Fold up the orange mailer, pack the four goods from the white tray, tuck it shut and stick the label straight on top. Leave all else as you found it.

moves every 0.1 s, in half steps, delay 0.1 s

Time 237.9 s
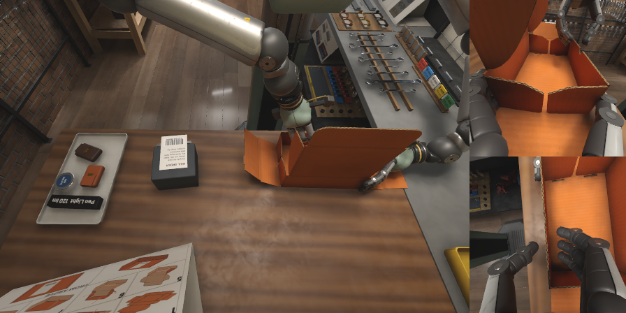C559 R555629352548588504499506400029t500476645i523523646m500523647r477523647e451539362 L595642333403524499499500600126t500582640i523411638m500412637r477414639e678584401

R504444494471464518500
R505452491463456521500
R505460491460454523500e554438482
R505466491460454523500e557440485 Lm500501500
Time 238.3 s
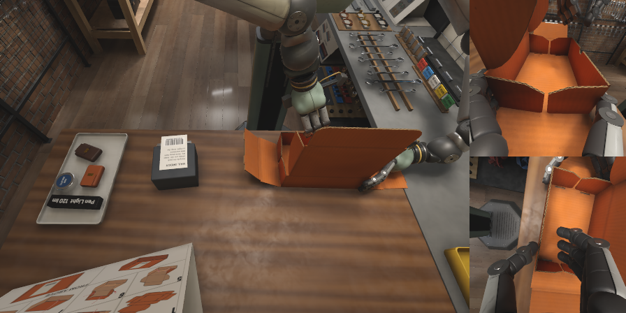C559 R555619350538593497522488403029t500476645i523523646m500523647r477523647e458527359 L596642333403524499499500600126t500583640i523412638m500412637r477414639e678584401

R506470489461454524500e558444487
R507472486461454524500e561450490
R510474484461456524500
R513476481459458525500
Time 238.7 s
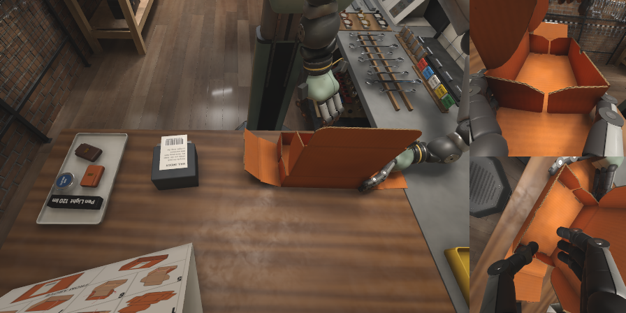C559 R557612346524594477561466429029t500476645i523523646m500523647r477523647e470515357 L596642333403524499499500600126t500583640i523412638m500412637r477414639e678584401

R517478475459458525500 Li500512506m500500501r500531510
R521482469458458528500
R522484461456460529500e581472499 Lt500479507
R521488455461464524500e566482501 Lt500480508m500512506
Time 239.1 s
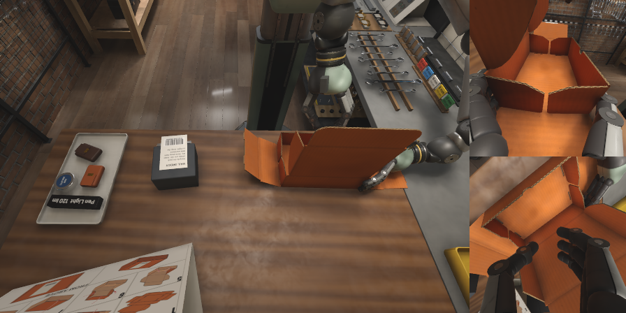C559 R561608339517587454586464464029t500476645i523523646m500523647r477523647e486507356 L596642333403524499499500600126t500583640i523412638m500411637r477414639e678584401

R517490446468472521500e541494499
R508494446478482514500e516504497
R500498452489492505500e492508497 Li500510505m500507504r500529510
R497498455500498500500
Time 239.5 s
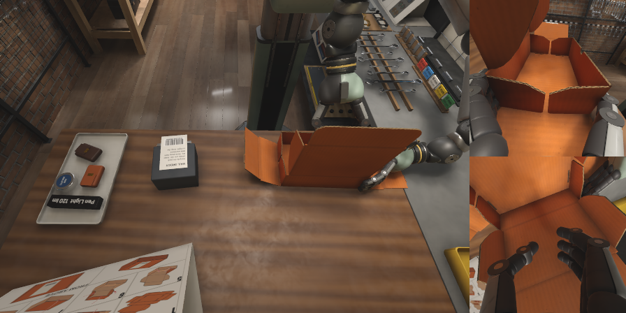C559 R564606329516579441595472487029t500476645i523523646m500523647r477523647e496504356 L596642333403524499499500600126t500584639i523414639m500415639r477416640e678584401

R496498458507500501500
R497496455514502502500
R499498448519504503500
R498504442521504504500
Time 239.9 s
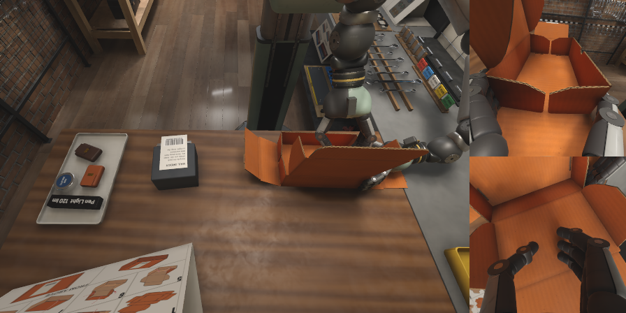C559 R564606319515582445595474486029t500476645i523523646m500523647r477522646e492506355 L596642333403524499499500600126t500584639i523414639m500414639r477416640e678584402

R497512440522504505500e510516493 Li500508505m500508504
R499520439524504505500e522522490
R500528441524502505500r500501501e532530488
R498536446525502506500r500502501
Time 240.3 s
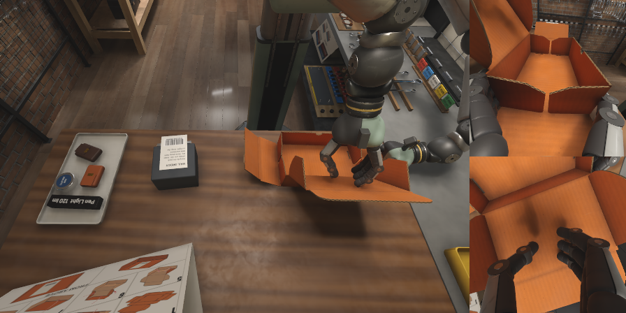C559 R564610304510592461596481479029t500476645i523523646m500523647r477522646e493510354 L596642333403524499499500600126t500584639i523413639m500415639r477416640e678584402

R496540453525502506500
R499540463522502505500
R497538473520502504500
R498530481514502502500r500502501 Lt500479508m500509504r500527509
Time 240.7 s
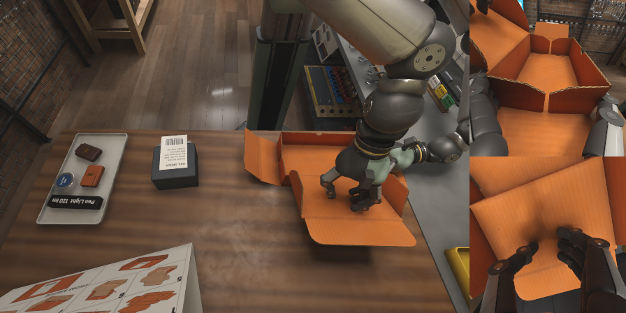C559 R564618296505597477596489475029t500476645i523523646m500523647r477522646e503518351 L596642333403524499499500600126t500585639i523413639m500415639r477416640e678584402

R498522490510502502500r500502501
R498514496
hold
R497490508496500500500r500502500
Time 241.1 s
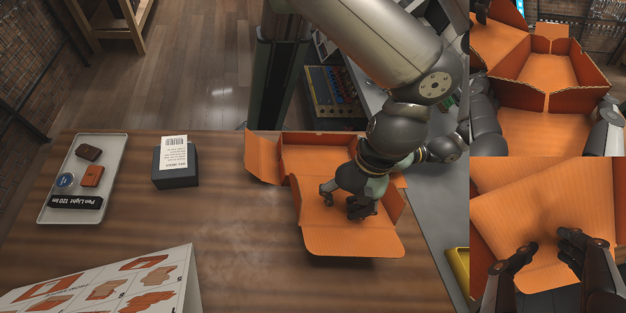C559 R564623293503599485596493474029t500476645i523523646m500523647r477523647e510523351 L596642333403524498499500600126t500584639i523413639m500415639r477416640e678584402

R497472517488498497500
R498456529480498494500
R497448543475498494500e447452509
R498458540480498494500 Li500508504m500510504
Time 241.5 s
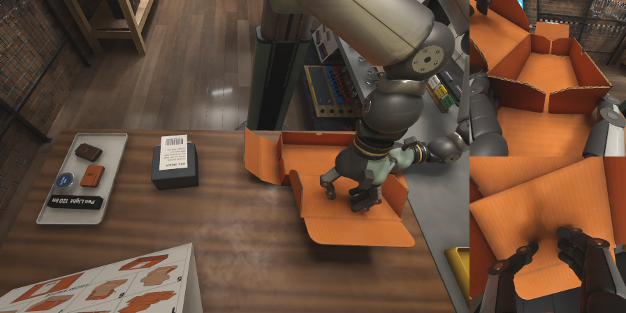C559 R564618296505597476596489475029t500476645i523523646m500523647r477524647e502519351 L596642333403524499499501600126t500585638i523413639m500415639r477416640e678584402

R498480521
hold
R499500498500500500500
Rr500500501
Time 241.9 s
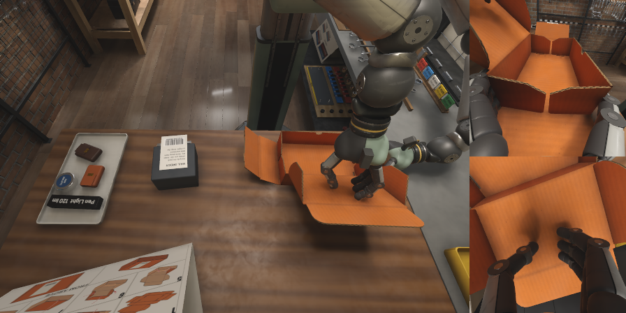C559 R564612300508594468596484477029t500476645i523523646m500523647r477524647e497513352 L596642333403524499499500600126t500585638i523414640m500416639r477417641e678584402

R497498503 Li500506503r500525509
Rr500499500
R496488520495500498500
R494472551486500498500
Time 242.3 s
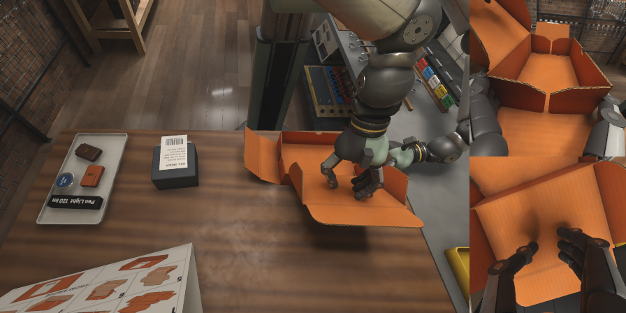C559 R564612301508594467596483477029t500476645i523523646m500523647r477524647e497513352 L596642333403524499499501600126t500585638i523414640m500416639r477417641e678584402

R493460582480496496500
R488458604480494494500e463460519
R466466605491486491500e432466524
R432478588509472491500e373490531
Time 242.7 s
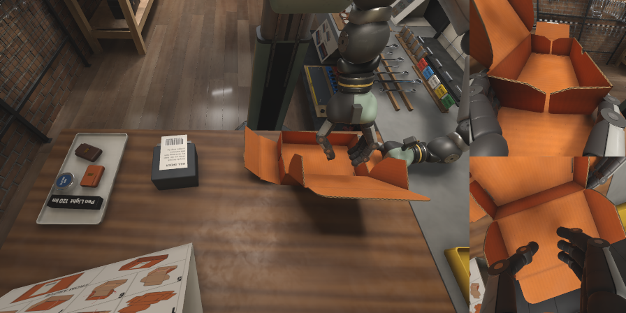C559 R563604319514588455596477484029t500476645i523523646m500523647r477523647e489506355 L596642333403524499499501600126t500585638i523414640m500416639r477417641e678584402

R400488565521464488500e328518547 Li500505503m500510505
R381500543526466484500e314538569
R375510525522474481500e327554584
R376516512517480479500e350560596
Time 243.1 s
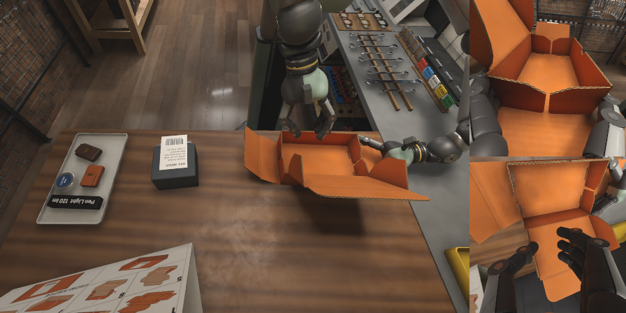C559 R545602331529591470595470501029t500476645i523523646m500523647r477523647e456508366 L596642333403524499499501600126t500585638i523414640m500416639r477417641e678584401

R376522503512488479500
R376524497511492480500
R379532495508494479500
R381542494506496475500 Lm500511505r500524508
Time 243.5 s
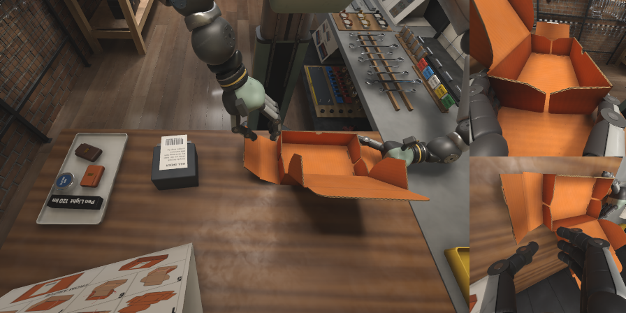C559 R515607332548586483588453507029t500476645i523523646m500523647r477523647e427522388 L595642333403524499499501600126t500585638i523413640m500416639r477417641e678584401

R400552497506496475500
R433562497504494474500
R462564499501496478500e492542512
R480558500499498483500e496536502
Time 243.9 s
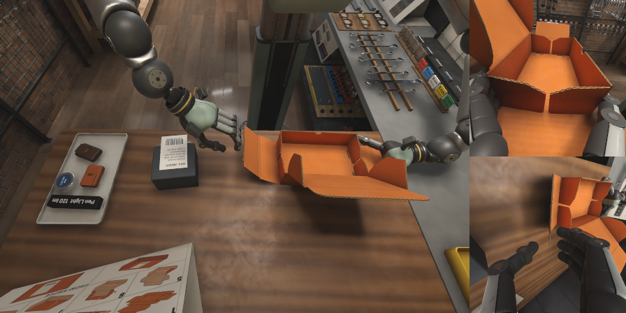C559 R496619331564576489577436508029t500476645i523523646m500523647r477523647e418533403 L595642333403524499499501600126t500585638i523413640m500416639r477417641e678584401

R492540501500500489500 Lt500478509i500504502m500512505r500523508
hold
R501502502500500500500
hold
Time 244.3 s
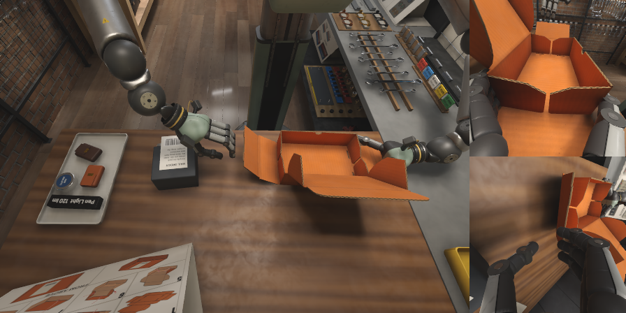C559 R494626331569571489572431509029t500476645i523523646m500523647r477523647e417539403 L595642333403524499499501600126t500585638i523414639m500416640r477417641e678584401

hold
hold
R503496501
R504496500
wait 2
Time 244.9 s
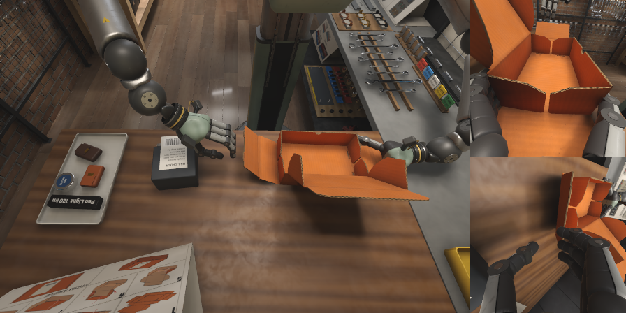C559 R495626331569571489572431509029t500476645i523523646m500523647r477523647e417538403 L595642333403524499499501600126t500585638i523414639m500416640r477417641e678584401

Lm500513506r500522508
hold
R502502504
R508524512499500494500
R515546518500502489500
R522548514501500487500
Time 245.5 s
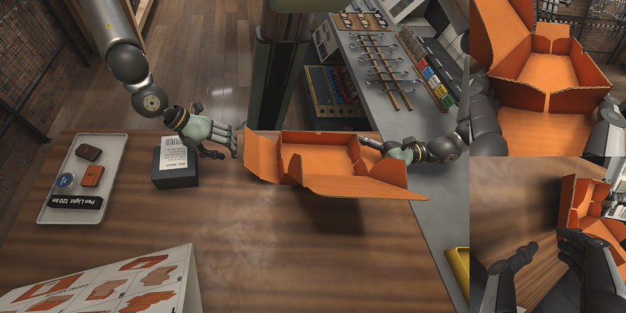C559 R496628332570570489571430509029t500476645i523523646m500523647r477523647e417539403 L595642333403524499499501600126t500585638i523414639m500416640r477417641e678584401

R531538506500498485500
R535530500499500487500
R535520500499500492500
R538504501
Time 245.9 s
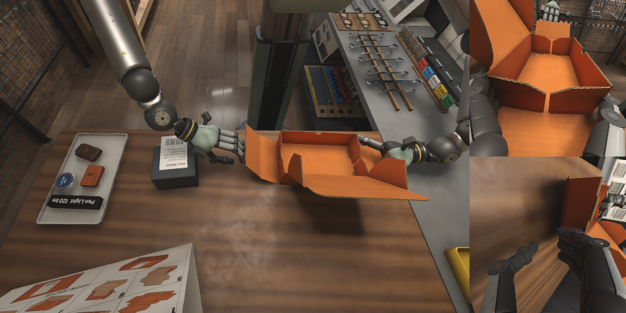C559 R502637333577563489564423509029t500476645i523523646m500523647r477523647e419544398 L595642333403524499499501600126t500585638i523414639m500416640r477417641e678584401

R542488501499500498500 Lt500477509i500503501m500514506
R544480500
R547478501
R551478501499500503500
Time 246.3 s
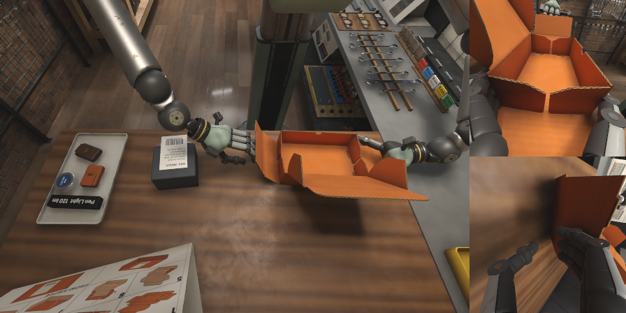C559 R512635333578561489562422509029t500476645i523523646m500523647r477523647e421545395 L595642333403524499499501600126t500585638i523414639m500416640r477417641e678584401

R556476499500500504500e515492471
R557476501501500506500e518488468
R555476501501502508500e520486467
R553482500501502508500
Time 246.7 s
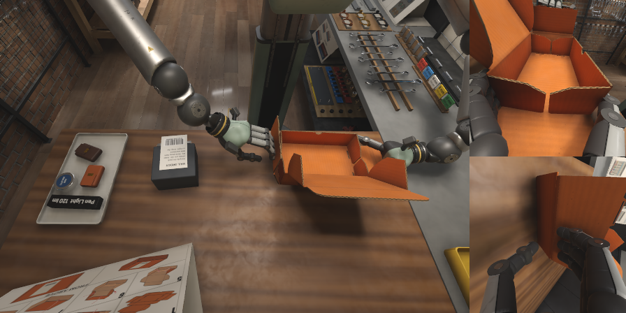C559 R524631332576564489565424509029t500476645i523523646m500523647r477523647e424544390 L595642333403524499499501600126t500585638i523414639m500416640r477416641e678585401

R548488500502502510500 Lm500515506r500521507
R538496502507502516500
R529498502509502525500i500502501
R521500502511502534500
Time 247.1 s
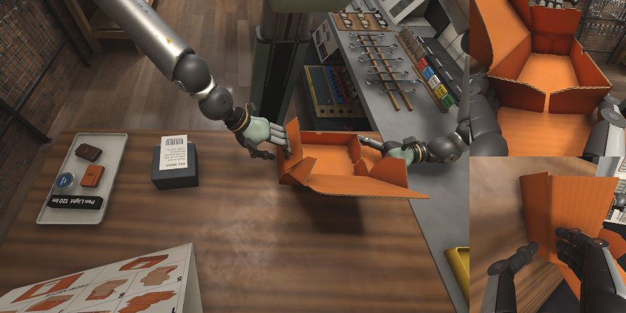C559 R532629332571570490571430506028t500476645i523520645m500521646r477523647e429541382 L595642333403524499499501600126t500585638i523414639m500416640r477416640e678584401

R514502502511504543500i500505502m500503501
R508506503507504545500i500506502m500504501e573456434
R504510505502502543500i500507503
R500518504500502539500i500507503m500503501
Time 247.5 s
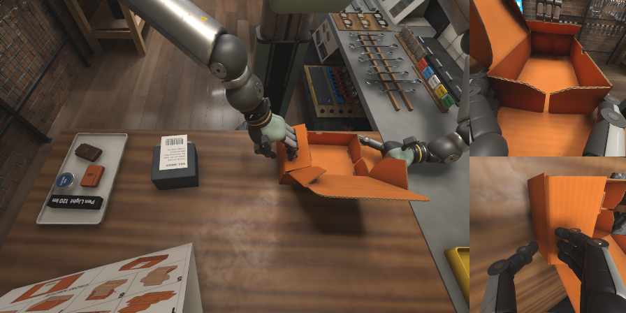C559 R534629332545589494589455500029t500476645i523521645m500523646r477523647e440533371 L596642333403524499500501600126t500585638i523414639m500416640r477416640e678584401

R499522503501502532500 Li500502502m500516507
R497526503501502522500m500499500
R497524503499502512500
R494524505i500500502
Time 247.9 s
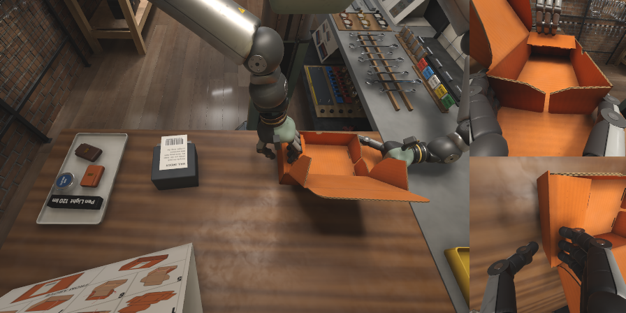C559 R534631332528596494596472499031t500476645i523527647m500525647r477523647e452528363 L596642333403524499500501600126t500585638i523412639m500416639r477416640e678585401

R493520503i500498501m500498500
R497516503501500497500i500496500m500497500
R503516503502500490500m500496500r500499500
R508516503507500490500i500495499
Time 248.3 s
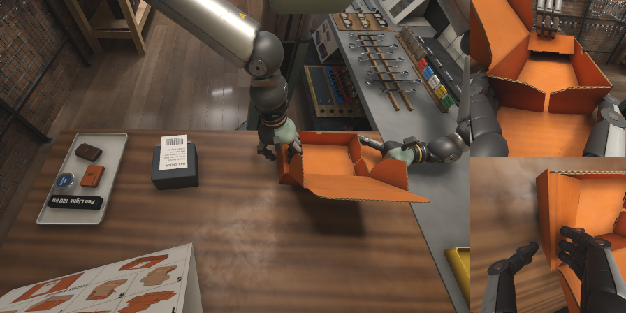C559 R535633332529596494596471499032t500476645i523528648m500525647r477524647e452530362 L596642333403524499500501600126t500585638i523412639m500416639r477416640e678585401

R512516501509500496500i500495499m500496500r500499500
R516524502509500509500i500495499 Li500505502m500518507r500520507
R519534503504500524500
R517538503502500534500i500496499r500498500e601492452
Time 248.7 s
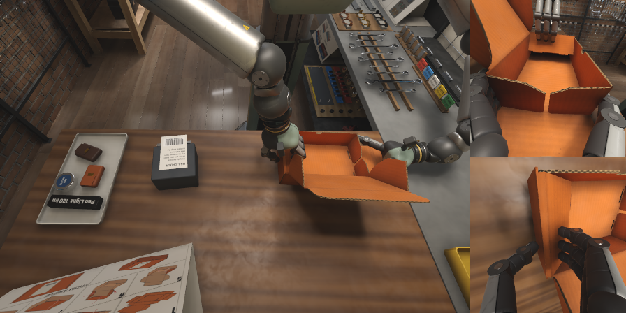C559 R539636332529596499596471497029t500476645i523524647m500523647r477524647e455532360 L596642333403524499499501600126t500585638i523413639m500416639r477416640e678585401

R512536501501500541500
R507530501501500541500t500501500
R506526504502500539500
R503520503501500530500r500501500
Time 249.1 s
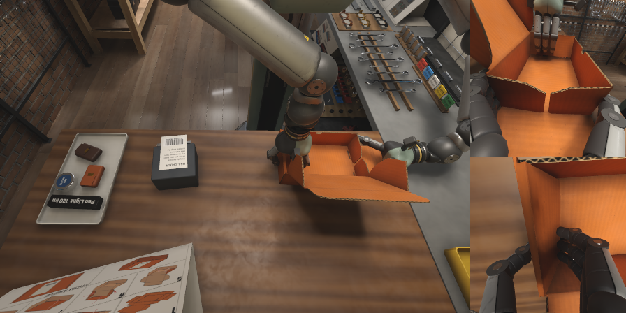C559 R541642332505600500600495497031t500473645i523522646m500522647r477522647e477531351 L596642333403524499499501600126t500585638i523413639m500416640r477416640e678584401

R501514502499500522500t500503499i500499500r500501500 Li500502501
Rt500504499m500500499
Rt500505499
Ri500500499m500501500
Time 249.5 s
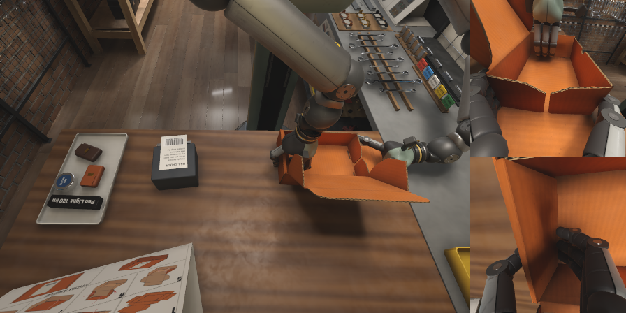C559 R541645332488599500599512497031t500472646i523522646m500522646r477523647e491532349 L596642333403524499500501600126t500585638i523413639m500416639r477416640e678584401

Rt500506499i500501500
Rt500503499i500500501r500498500
Rt500501499i500501500r500495499
Rr500495500
Rt500507498i500497499m500498499r500498499
Rt500520494i500491498m500491498r500493498
Rt500531487i500485495m500486495r500487495
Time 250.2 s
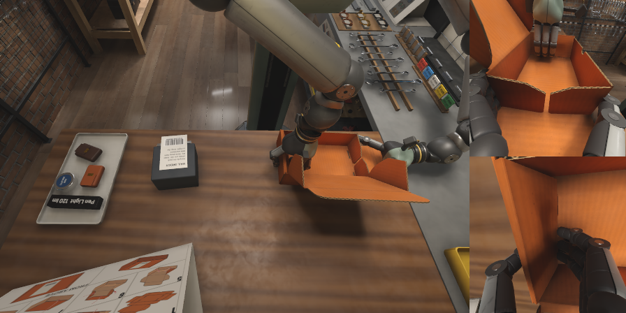C559 R541645332488599500599512497032t500472645i523523646m500522646r477521647e491532349 L596642333403524499500501600126t500585638i523413639m500416639r477416640e678584401

R501500502500500500500t500532485i500485495m500485495r500485494
R503498503t500528486i500488496m500488496r500487495 Li500503502m500519507r500519507
R503496503t500524488i500492498m500492498r500492498
R503496503t500521490i500494499
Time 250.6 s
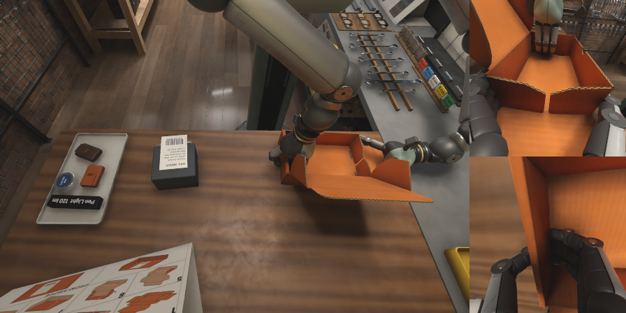C559 R540646332487599500599513497007t500485642i523511643m500510642r477510643e491532349 L597642333403524499499501600126t500586638i523413638m500416639r477416640e678584401

R501496502t500521490m500494499r500494499
R499496503t500521490i500492498m500493498r500493498
R497496503t500522489i500491497m500492497r500492497
Rm500491497r500491497
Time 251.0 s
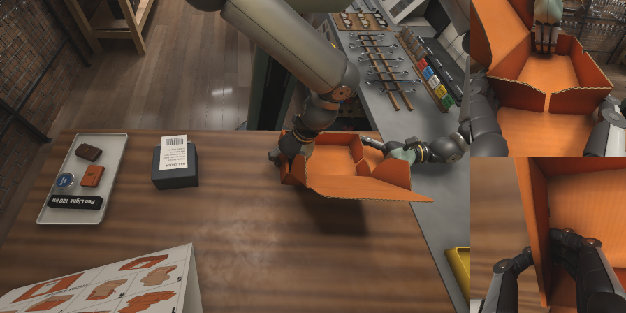C559 R539646332488599500599512497004t500487642i523510644m500509643r477509643e490532349 L597642333403524499499501600126t500586638i523413639m500416639r477417640e678584401

R498496501t500522488i500490496
R498496501t500523488m500490497 Lm500518508r500517507
R498498501i500489496r500490497
R496500502501500493500
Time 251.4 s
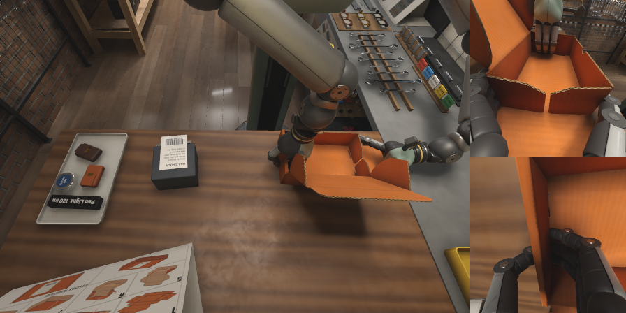C559 R539645332488599500599512497004t500488642i523510644m500509644r477509644e489531349 L596642333403524499499501600126t500586638i523413639m500416639r477417640e678584401

R496500502500500485500
R495500502500500476500
R495500502499500470500e426504516
R495502502500500465500
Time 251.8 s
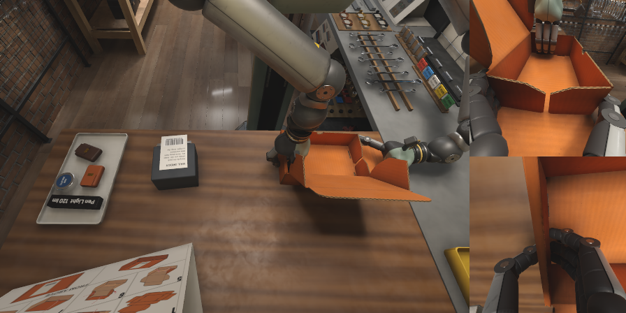C559 R538646332498600500600502497003t500488643i523510645m500509645r477509645e480532351 L596642333403524499499501600126t500585638i523413639m500416640r477416640e678584402

R495504502499500463500i500488495m500489495r500489495 Lm500520508
R495506502499500463500
R495506502500500465500t500520489i500487494m500488494
R496506502501500478500
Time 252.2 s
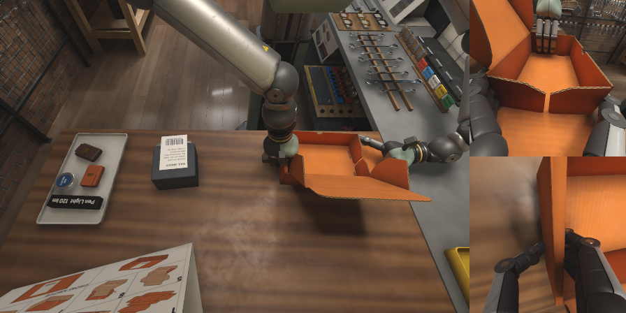C559 R538646332524597499597476497003t500490642i523511645m500510645r477510645e461536357 L596642333403524499499501600126t500585638i523413639m500416640r477416640e678584401

R499504503500500491500
Rt500518491i500486493m500486493r500486494
hold
Lt500482508i500502501m500515506r500513505
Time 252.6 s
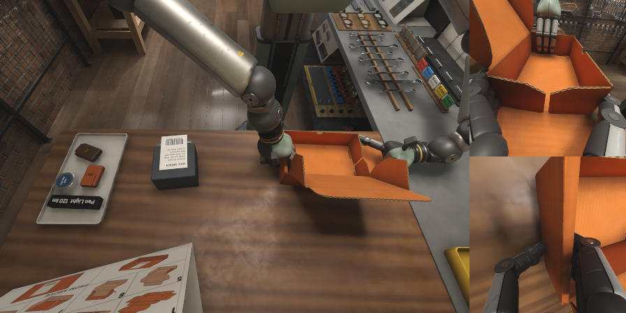C559 R537646332534594499594466497003t500490641i523511645m500511645r477511645e455538360 L596642333403524499499501600126t500585638i523413639m500416640r477416640e678584401

Lt500494503i500501500m500505502r500504502
Lt500501500i500499500m500499500r500499500
Rt500517492i500485493 Lt500501500i500499500r500499500
Lt500500499i500499500m500499500r500500499
Lt500500499i500500499m500500499r500500499
Lt500502498i500498498m500498498r500498498
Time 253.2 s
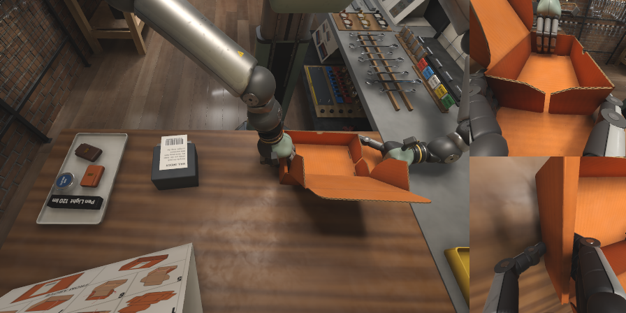C559 R537646332534594499594466497003t500490641i523511645m500511645r477511645e455538360 L596642333403524499499500600126t500588636i523410638m500413638r477414639e678584401

Lt500509493i500491493m500492494r500490493
Lt500513489i500488491m500487492r500487491
Lt500513490i500491493m500490494r500490494
Rt500517493i500485492m500485492 Lt500506495i500497498m500495497
